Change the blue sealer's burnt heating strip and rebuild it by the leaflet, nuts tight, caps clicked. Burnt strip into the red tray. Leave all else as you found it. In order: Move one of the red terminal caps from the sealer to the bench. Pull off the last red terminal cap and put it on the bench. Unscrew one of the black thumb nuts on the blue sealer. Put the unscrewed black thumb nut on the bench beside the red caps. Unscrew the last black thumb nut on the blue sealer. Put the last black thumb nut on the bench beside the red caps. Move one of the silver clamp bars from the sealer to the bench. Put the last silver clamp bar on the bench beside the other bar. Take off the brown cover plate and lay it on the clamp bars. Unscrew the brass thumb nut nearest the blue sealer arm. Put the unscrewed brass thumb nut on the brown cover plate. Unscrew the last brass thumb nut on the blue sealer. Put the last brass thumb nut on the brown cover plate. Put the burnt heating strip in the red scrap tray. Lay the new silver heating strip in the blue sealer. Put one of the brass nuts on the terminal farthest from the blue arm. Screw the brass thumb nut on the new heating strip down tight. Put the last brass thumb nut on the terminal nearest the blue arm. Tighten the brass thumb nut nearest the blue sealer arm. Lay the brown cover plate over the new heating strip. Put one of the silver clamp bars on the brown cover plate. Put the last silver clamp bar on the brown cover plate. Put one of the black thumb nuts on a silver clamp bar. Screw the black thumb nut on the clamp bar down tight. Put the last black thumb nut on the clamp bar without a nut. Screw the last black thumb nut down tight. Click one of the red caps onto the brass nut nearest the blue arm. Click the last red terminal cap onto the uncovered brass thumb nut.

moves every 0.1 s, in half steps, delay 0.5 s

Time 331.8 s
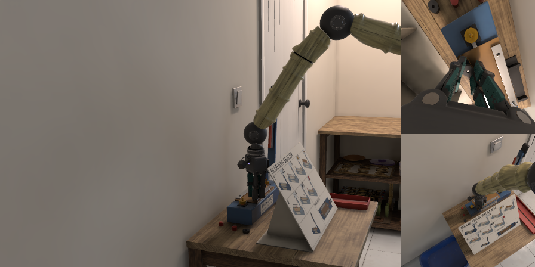C511 R548650697500600500464500593020e617495681

R503500500500400500500
R501500499500398500500e515506556
R501500499500398500500
R500498500500398500500
R501496499500400500500e516512560
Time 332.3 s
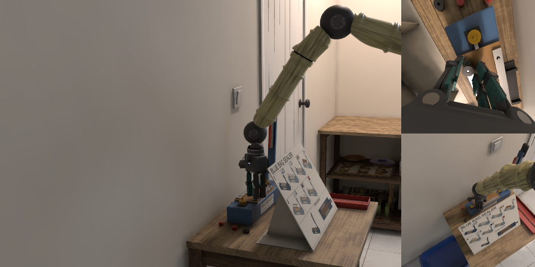C511 R548649697500600500448500585032e618494683

R501498499500400500500
R500500500500400500500
R501500499499398499500
R501500499499400499500e520522555
R501498501500398500500
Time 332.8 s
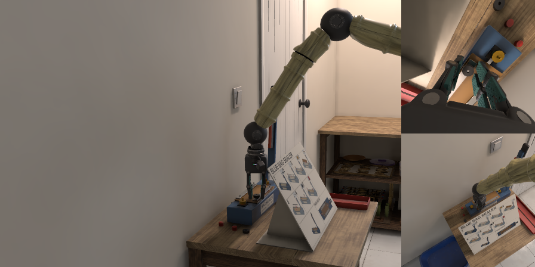C511 R548649697500600500400500504031e622496697

R501498501499400501500
R501498499499398499500e519528548
R501500499500398500500
R500500500500400500500
R501500499500400500500e516526536
